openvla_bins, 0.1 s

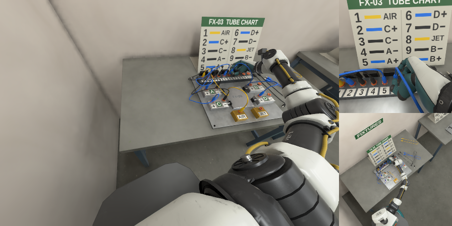R 379 -254 708, -66 31 68, 15 -84 53, 2, tips 18 34 106, 19 58 108, 7 45 63, -10 43 56, -22 42 51. Base. Head -27 48. Camera 487, 7 -54 -84

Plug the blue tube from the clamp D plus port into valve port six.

128 128 129 128 128 128 0 128 128 128 128 128 128 128 128 128 128 128 128 128 128 128 128 128 128 128 128
